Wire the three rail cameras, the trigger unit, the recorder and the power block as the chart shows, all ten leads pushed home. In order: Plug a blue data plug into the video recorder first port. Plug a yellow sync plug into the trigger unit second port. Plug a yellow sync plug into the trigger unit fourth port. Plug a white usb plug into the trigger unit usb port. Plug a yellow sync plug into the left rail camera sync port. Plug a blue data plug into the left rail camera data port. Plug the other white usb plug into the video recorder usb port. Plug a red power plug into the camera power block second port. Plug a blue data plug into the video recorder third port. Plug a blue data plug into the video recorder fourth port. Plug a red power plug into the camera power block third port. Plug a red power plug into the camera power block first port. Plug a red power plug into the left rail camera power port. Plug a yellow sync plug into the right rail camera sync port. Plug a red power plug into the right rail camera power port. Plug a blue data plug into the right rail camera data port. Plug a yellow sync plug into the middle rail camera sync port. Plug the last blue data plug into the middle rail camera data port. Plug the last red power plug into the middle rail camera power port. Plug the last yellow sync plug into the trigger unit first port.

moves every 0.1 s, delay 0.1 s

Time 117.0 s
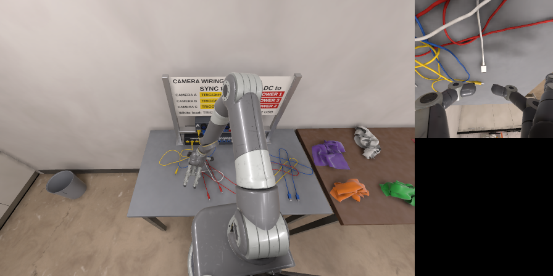C552 R472730369457590488513492401030t500472658i530625657m500525660r470625657e522576355

R499515500500491500500
R500508500500495500500
R500503500
hold
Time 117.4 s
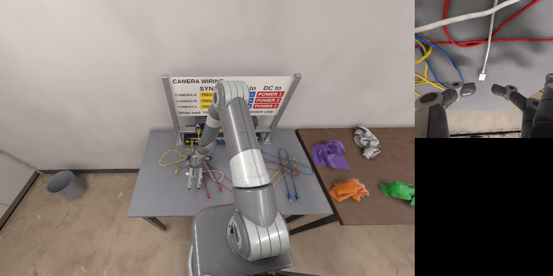C552 R472735368459589482525492404030t500472658i530625657m500525660r470625657e519580356

hold
hold
R499507500500502499500t500504500m500496500
R500515499500503499500t500505500m500494500
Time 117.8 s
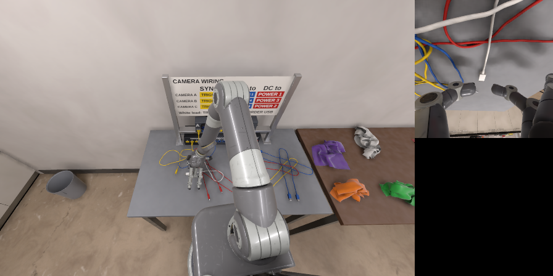C552 R472736368459589482525492403030t500472658i530625657m500525660r470625657e519581357

R500518499t500505500
R500516500500501500500t500504500m500494500
R500513500t500503500m500494500
R500509500t500503500m500494500
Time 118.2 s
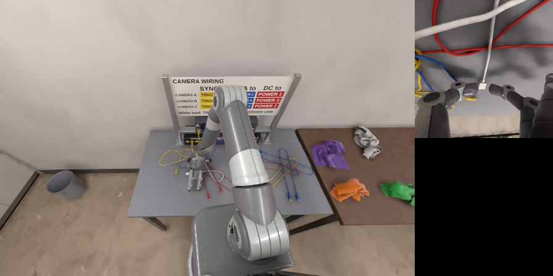C552 R471743368459590483522492403018t500477658i530625657m500518661r470625657e519587359

R500504500t500503500m500494500
R500501499t500504500m500494500
Rt500500499m500499499
Rt500502498i500498502m500495497r500498501
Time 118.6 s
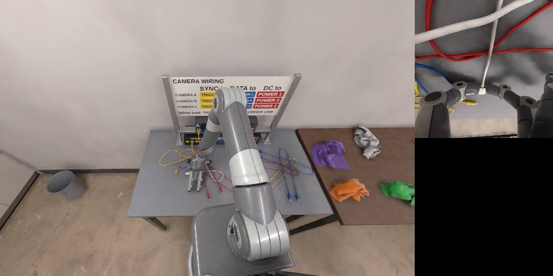C552 R471745368459590483522492403010t500480659i530625657m500513661r470625657e520588360

Rt500504497i500496504m500494496r500497502
Rt500504498i500495504r500497502
Ri500497502m500494498r500496504
Rt500505498i500499501m500493497r500496504
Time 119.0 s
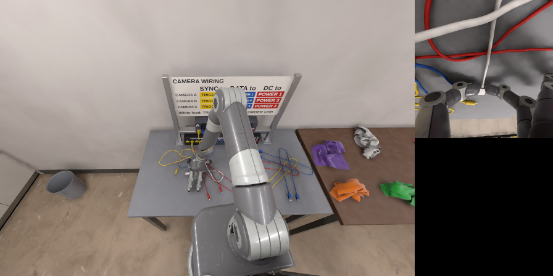C552 R471745368459590483522492403009t500480658i530619662m500512660r470622659e520588360

Ri500502499r500494505
Rt500506498i500501499m500492496r500498502
Rt500506497m500491495r500499501
Rt500507497i500498501m500490495r500498501
